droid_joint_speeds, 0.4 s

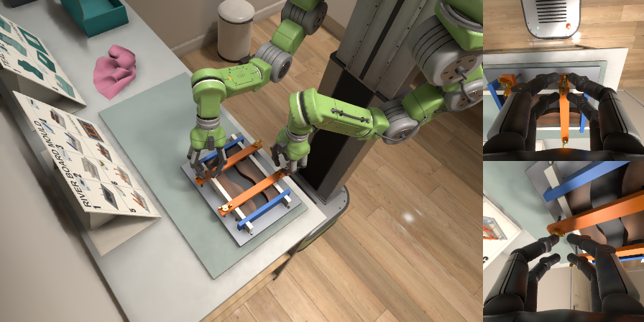R joints -12 -10 51 77 151 124 -2, 526 -38 945, 24 30 -92, -90 43 -10, 11, tips 18 -13 146, 18 13 147, -18 13 147, -18 -13 147. L joints -26 -46 73 91 105 165 37, 328 78 946, 0 0 -100, 7 100 0, 11, tips 18 13 147, 18 -14 147, -18 -13 147, -18 13 147. Torso joints 749. Base. Camera 794 357 1789, -37 -37 -85, -78 62 7

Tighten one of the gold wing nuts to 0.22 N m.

[-0.08, 0.15, 0.21, -0.44, -0.32, 0.21, -1.43, 0.91, 0.000, 0.000, 0.000, 0.000, 0.000, 0.000, 0.000, 0.000, 0.000, 0.000, 0.000, 0.000, 0.00, 0.00, -0.01, 0.00, 0.00, 0.00, 0.00, 0.91, 0.000, 0.000, 0.000, 0.000, 0.000, 0.000, 0.000, 0.000, 0.000, 0.000, 0.000, 0.000, 0.000, 0.000, 0.000, 0.000]
